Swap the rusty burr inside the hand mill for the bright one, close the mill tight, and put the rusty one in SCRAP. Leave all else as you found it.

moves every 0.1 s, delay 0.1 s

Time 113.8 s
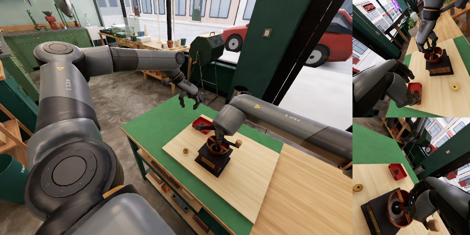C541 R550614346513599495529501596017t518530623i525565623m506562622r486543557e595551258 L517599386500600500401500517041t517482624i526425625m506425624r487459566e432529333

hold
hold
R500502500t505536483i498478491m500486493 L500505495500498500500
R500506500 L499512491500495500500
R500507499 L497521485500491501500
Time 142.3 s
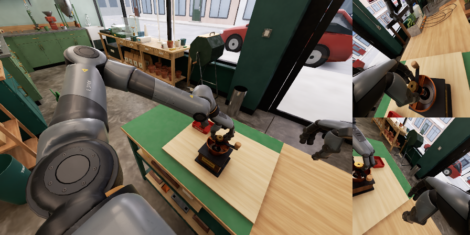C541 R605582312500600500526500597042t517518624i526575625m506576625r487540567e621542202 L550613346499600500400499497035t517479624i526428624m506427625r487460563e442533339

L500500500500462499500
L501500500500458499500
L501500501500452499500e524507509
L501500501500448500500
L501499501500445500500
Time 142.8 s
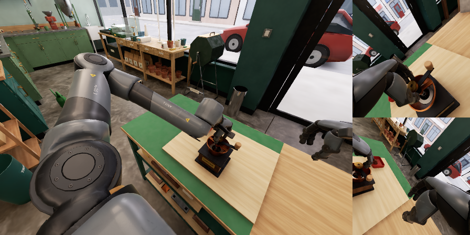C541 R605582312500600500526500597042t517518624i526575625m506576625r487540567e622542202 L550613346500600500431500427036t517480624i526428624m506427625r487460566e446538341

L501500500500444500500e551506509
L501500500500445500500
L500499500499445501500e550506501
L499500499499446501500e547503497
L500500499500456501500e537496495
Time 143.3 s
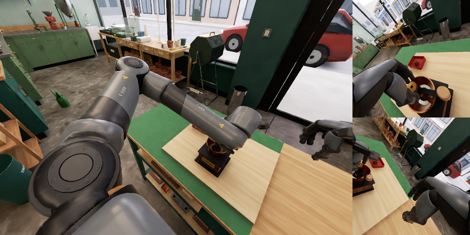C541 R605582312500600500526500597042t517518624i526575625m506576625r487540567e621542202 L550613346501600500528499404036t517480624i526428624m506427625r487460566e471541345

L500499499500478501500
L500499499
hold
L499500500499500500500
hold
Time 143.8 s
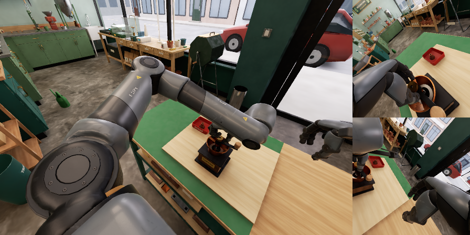C541 R605582312500600500526500597042t517518624i526575625m506576625r487540567e621542202 L550613346500600501564500423036t517480624i526428624m506427625r487460566e481541344

hold
hold
L500500500500501500500t500497500i500502500m500502500
L500500500500502500500t500494500i500504500m500505500
L499500500500502500500m500505500
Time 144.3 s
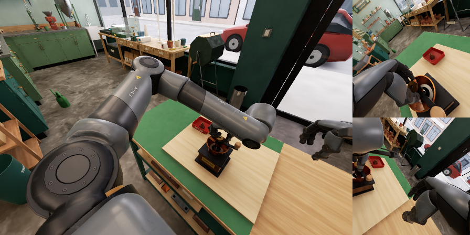C541 R605582312500600500526500597042t517518624i526575625m506576625r487540567e621542202 L550613346500600500563500423035t517479624i526428624m506428625r487460566e480540344

L499500500500502500500t499495500i500504500m500505500
L500500500500503500500t499500500i500504500m500504500
L500500500500505500500t500491498m500503499
L499500500500508500500t502478493i499508497m500508496r500500497
L499500500500513500500t504466486i499514495m500514493
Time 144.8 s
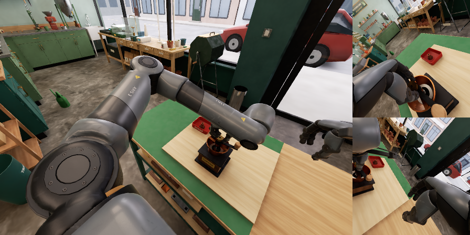C541 R605582312500600500526500597042t517518624i526575625m506576625r487540567e621542202 L550613346500600500558500419024t517475624i525433625m506434625r487460566e479540344

L500500501501529500500t504466485i499515494m500515493r500500497e481491501
L500499501501546500500t504465485i499517494m500516493r500500497
L499498501500553500500r500500497
L500499502500555500500t504467486i499516495r500500497
L500499501501555499500t503470488i499514496m500514495r500500497e448494493
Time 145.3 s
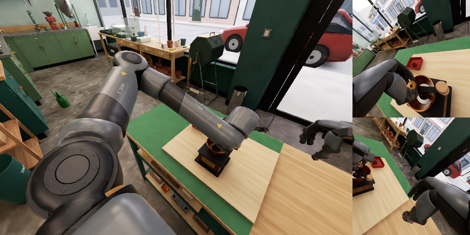C541 R605582312500600500526500597042t517518624i526575625m506576625r487540567e621542202 L550613346500600499499499400020t517471623i525434624m506435624r487459562e465537345

L500498501501554499500t503473490i499512497m500512496
L500499501501555500500t502477492i499510497m500510496r500499497
L500499501500554500500t502481494i499508498m500508497e471491489
L500499501500545499500t501485496i500506498m500507497e486486491
L501499500500536499500t501487497m500506498r500499499
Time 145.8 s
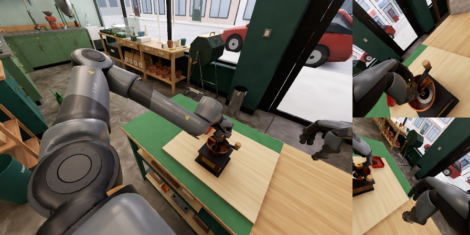C541 R605582312500600500526500597042t517518624i526575625m506576625r487540567e622542202 L550613345498600500413499450021t517471623i525434624m506435624r487459557e443534340

L501499500500532499500r500498499
L501499501500531499500t501483495i499508498m500508497
L501499501500530500500t501479493i499509497m500509496
L501499500501529500500t502477492i499510497m500510496e509505505
L501498500501529500500t502475491i499512496m500511495e508518508
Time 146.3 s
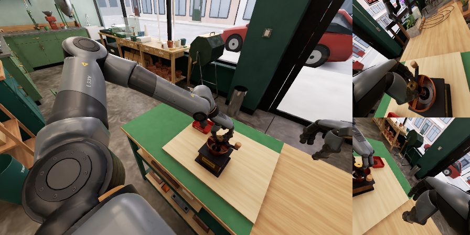C541 R605582312500600500526500597042t517518624i526575625m506576625r487540567e622542202 L550613346500600500401500510021t517472623i525434624m506435624r486457556e445528339

L501499500500535501500t502473490m500512495e509527510
L501499500500543501500i499512496
L501498499500537500500
L501498499499519499500t502475491i499512497
hold
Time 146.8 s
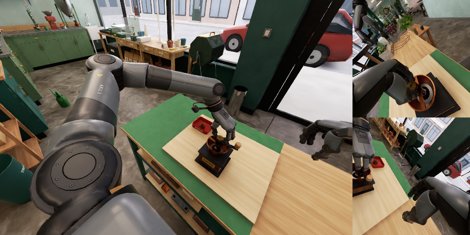C541 R605582312500600500526500597042t517518624i526575625m506576625r487540567e622542202 L549613345500600500428500569020t517472623i525434624m506435624r486457556e452539343

Lt502477492i499511497m500510496
Lt502478493i499510497
L501498499501499501500t501489497i500505499m500505498
L501498499501497501500t500499500i500501500m500501500
L501498499500493500500t500501500i500499500m500499500
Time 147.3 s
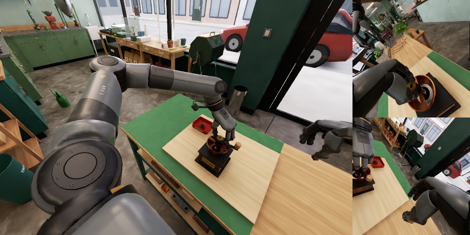C541 R605582312500600500526500597042t517518624i526575625m506576625r487540567e622542202 L549613345500600500431500572021t517472623i525434624m506435624r486457556e453540343

L500499499500489500500t500501500i500498500m500498500
L500500500500480500500t500500499i500497500m500497500
L500500500500469500500t500501500i500497500m500497500e484486493
L500500500500464500500t500504500i500495500m500495500r500502504e486475490
L500499499500464500500t501505500i500497500r500501505
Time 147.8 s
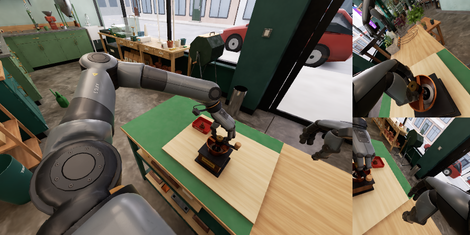C541 R605582312500600500526500597042t517518624i526575625m506576625r487540567e621542202 L550613346500600500411500546028t516476623i526431624m506432624r486457556e448536341

L500499499500468500500t500503500i500498500m500497500r500501505
L500500499500470499500t500501500r500501506e492496496
L499501499500470499500
L499501499500468500500r500501504
L500500501500464500500
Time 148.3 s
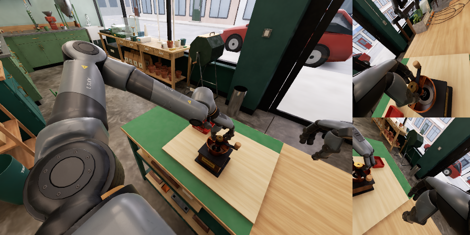C541 R605582312500600500526500597042t517518624i526575625m506576625r487540567e621542202 L550613345500600500401500486035t517480624i526428624m506428624r487459564e442531338

L502499501500460499500
L502500500500454499500r500500501e520506508
L501500500500448499500
L501499501500446500500
L501500500500446500500e550503509
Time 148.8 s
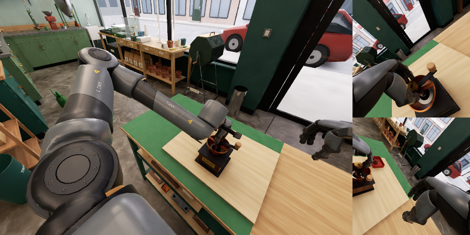C541 R605582312500600500526500597042t517518624i526575625m506576625r487540567e622542202 L550613346500600500443500418035t517480624i526428624m506428624r487459566e450535342

R500500500 L500500500500446500500
L500500500499445501500e550506502
L500501500499445501500
L500500499500450501500e538507497
L499500498499471501500
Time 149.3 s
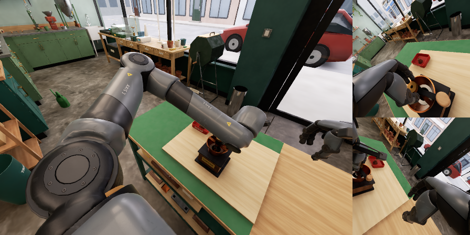C541 R605582312500600500526500597042t517518624i526575625m506576625r487540567e621542202 L550613346501600500542500409035t517480624i526428624m506428624r487459567e475539344

L500499499499491501500
hold
hold
L500500500500501500500t500496500i500502500m500503500
L500500500500502500500t500495500i500504500m500504500
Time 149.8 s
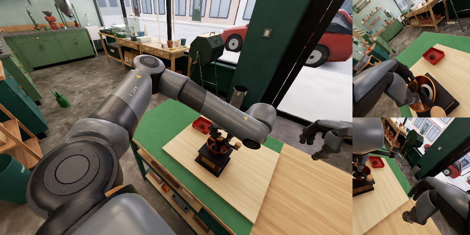C541 R605582312500600500526500597042t517518624i526575625m506576625r487540567e622542202 L550613346500600500564500423035t517480624i526428624m506428624r487459567e481540344

L500500500500502500500t500495500m500504500
L500500500500503500500t500495500i500504500m500504500
L500500500500504500500t500500499i500502500m500501500
L499500500500504500500t501491498i500503499m500503499r500500499
L499500500500507500500t502479494i499508498m500508497r500500497
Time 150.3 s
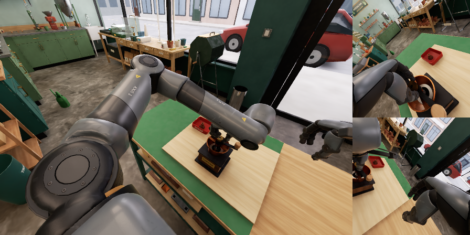C541 R605582312500600500526500597042t517518624i526575625m506576625r487540567e621542202 L550613346500600500560500420026t517475624i525433624m506433624r487459567e480540344

L500500500500513500500t503468488i499514495m500514494
L500500501500529500500t504465486i499516495m500515494r500500497
L499500501500546500500t504466485m500515493r500500497e466491501
L499499501501553500500t505465485i499517495m500517493
L499499501501555500500t505466485r500500497
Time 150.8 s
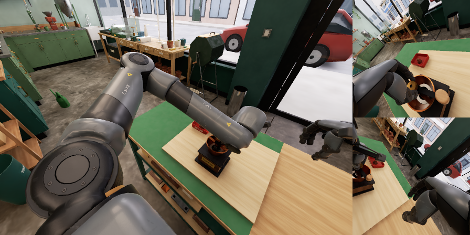C541 R605582312500600500526500597042t517518624i526575625m506576625r487540567e621542202 L550613346500600500519500402021t516471623i525434624m506434624r487459563e470538345

L500499502500555500500t505468487i499516495m500515494r500500497e449494493
L500499501500555500500t504472490i499513496m500513495
L500499501500555499500t504476492i499511497m500510496r500499497
L500500501500554499500t503480494i499509498m500509497e470491489
L500499501500545499500t502483495i499507498m500507497
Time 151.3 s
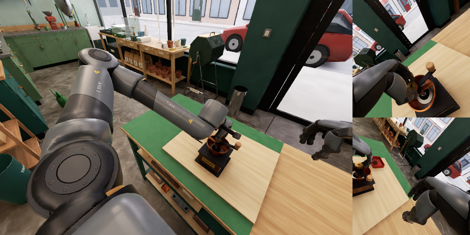C541 R605582312500600500526500597042t517518624i526575625m506576625r487540567e622542202 L550613345499600500425499434021t516472623i525435624m506435624r487459558e446535341

L501499501500535499500t501486496i500506498m500506498r500499499e497487495
L501500501500531500500t501487497
R501500499 L501499501500529500500t501484496i499507498m500507498
L501499501500528500500t502477493i499511497m500510496
L501499501500528500500t503474491i499512496m500511495e508503504
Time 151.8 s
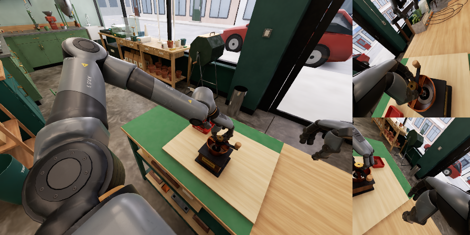C541 R605582312500600500526500597042t517518624i526575625m506576625r487540567e622542202 L550613346499600500400499498022t517473623i525434624m506435624r486458557e444528338

R500500501 L502499500500528500500i499513496m500512495e506516507
L501499501500533500500i499512497e508527510
L501499501500542500500t502475492m500511496e517531512
L501499500499540500500
L501499499499523500500t501478493m500511496
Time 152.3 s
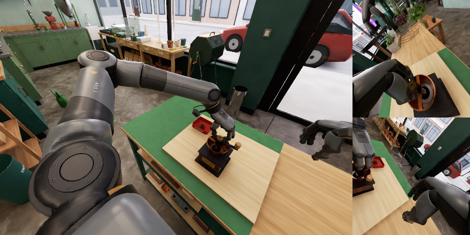C541 R605582312500600500526500597042t517518624i526575625m506576625r487540567e622542202 L550613346500600501418499557021t518472623i525434624m506435624r486458557e450538342

R500500500 Lt501480494i499510497m500509497
Lt501482495i499509498m500508497
L501499499t501484496i499507498m500507498
L501499499500499500500t501490498i500505499m500504499
L501499500500497500500t500498500i500501500m500501500
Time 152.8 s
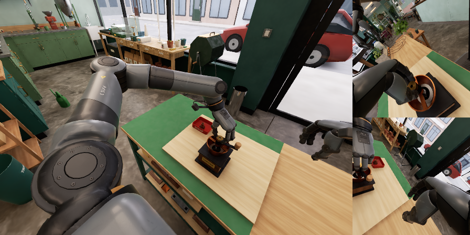C541 R605582312500600500526500597042t517518624i526575625m506576625r487540567e622542202 L550613346500600500431500573022t517473624i525434625m506435624r486458557e454541344

L501499500500494500500t500500499i500499500m500499500
L501500500500489500500t500501500i500498500m500498500
L500500500500482500500t500501500i500498500m500498500
L500500500500473500500t500501500i500497500m500497500e484485493
L499500500500466500500t501505500i501495500m500495500r500501503
